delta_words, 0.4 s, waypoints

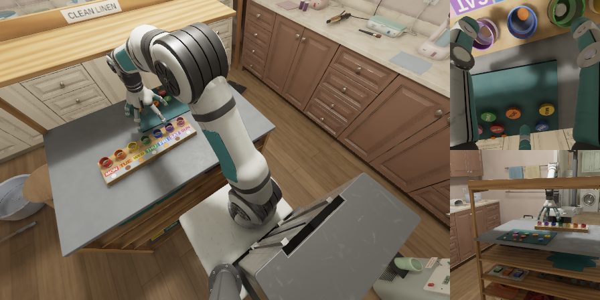R -343 564 536, -5 100 4, -87 -6 50, 158, tips 0 -90 147, 85 -28 147, 53 73 147, -53 73 147, -86 -28 147. Base. Camera 676, 0 85 52, 100 0 0

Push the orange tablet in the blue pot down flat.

R left 34 down 16 near 9 tipaway 3 cw 11 tipleft 5t500500500i500499500m500499500r500500500l500501499
